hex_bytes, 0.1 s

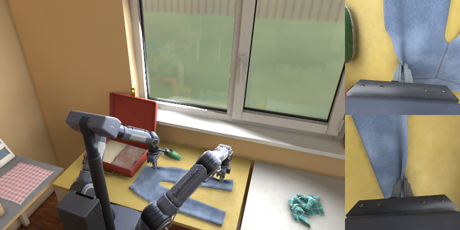R 258 1229 1241, 0 100 0, 36 0 93, 7. L -146 1228 1371, 0 100 1, -36 1 -93, 6. Base. Camera 1245, -2 52 85, 100 3 0

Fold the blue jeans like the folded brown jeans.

8007E277D7C67F67FFEFD80281D7888407FD801EF0800800800
